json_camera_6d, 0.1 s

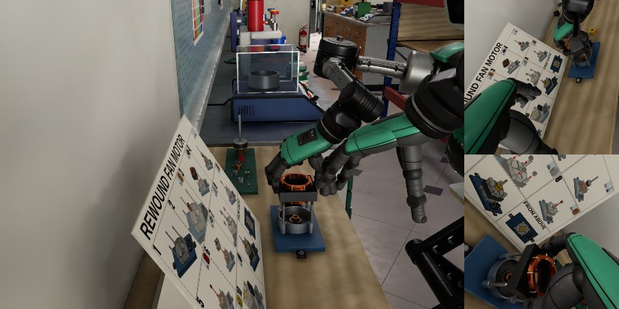R 135 64 849, 4 75 66, -100 2 3, 67, tips 15 6 124, 24 88 125, 7 88 125, -10 43 56, -22 42 51. L 191 58 541, 2 92 39, 69 27 -67, 96, tips 15 12 123, 21 -106 124, 4 -106 125, -13 -107 122, -28 -104 102. Base. Camera 1363, -3 -92 -39
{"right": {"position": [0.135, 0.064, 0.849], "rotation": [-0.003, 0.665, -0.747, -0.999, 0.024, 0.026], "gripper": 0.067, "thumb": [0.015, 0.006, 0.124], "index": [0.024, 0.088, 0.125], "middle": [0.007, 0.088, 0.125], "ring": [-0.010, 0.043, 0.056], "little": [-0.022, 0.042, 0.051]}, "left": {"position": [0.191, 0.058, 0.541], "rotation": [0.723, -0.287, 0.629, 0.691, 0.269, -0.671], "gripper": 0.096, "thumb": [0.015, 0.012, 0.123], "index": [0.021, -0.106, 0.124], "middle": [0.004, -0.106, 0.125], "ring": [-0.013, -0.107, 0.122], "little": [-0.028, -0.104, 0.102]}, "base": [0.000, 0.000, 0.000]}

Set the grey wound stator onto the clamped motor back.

{"right": {"position": [0.136, 0.064, 0.849], "rotation": [-0.020, 0.659, -0.752, -0.999, 0.017, 0.042], "gripper": 0.052, "thumb": [0.016, 0.038, 0.120], "index": [0.022, 0.072, 0.124], "middle": [0.007, 0.072, 0.122], "ring": [-0.010, 0.043, 0.056], "little": [-0.022, 0.042, 0.050]}, "left": {"position": [0.191, 0.057, 0.541], "rotation": [0.723, -0.287, 0.629, 0.691, 0.270, -0.671], "gripper": 0.096, "thumb": [0.015, 0.012, 0.123], "index": [0.021, -0.106, 0.124], "middle": [0.004, -0.106, 0.125], "ring": [-0.013, -0.107, 0.122], "little": [-0.028, -0.104, 0.102]}, "base": [0.000, 0.000, 0.000]}
